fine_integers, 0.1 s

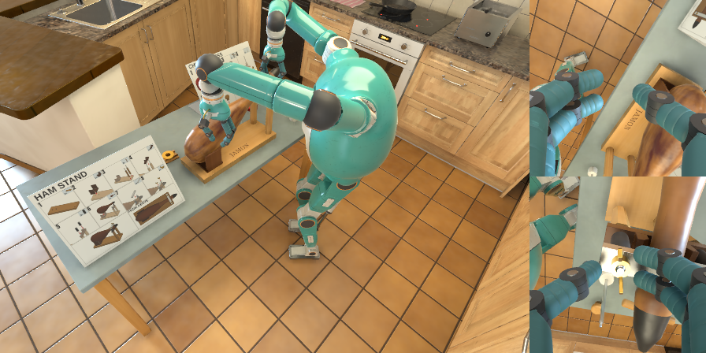R 297 -140 1113, 0 0 -100, 90 -44 0, 26, tips 0 -22 145, 12 21 147, -12 21 146. L 457 333 1169, -2 -1 -100, 96 -29 -2, 24, tips 0 21 146, 12 -20 146, -12 -20 146. Base. Camera 309 1025 1788, 0 -66 -75, -100 -5 5
29744,-13983,111348,-26680,-16550,61,2611,0,-2220,14530,1151,2097,14674,-1152,2105,14644,45722,33302,116927,-25136,-18737,295,2404,0,2124,14569,1152,-1992,14643,-1151,-1989,14645,0,0,0

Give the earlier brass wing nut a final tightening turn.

29749,-13988,111375,-26682,-16547,52,1774,0,-1797,14530,1152,1662,14674,-1151,1665,14640,45718,33304,116925,-25135,-18737,293,2393,0,2120,14575,1152,-2027,14653,-1151,-1958,14641,8,-4,-2
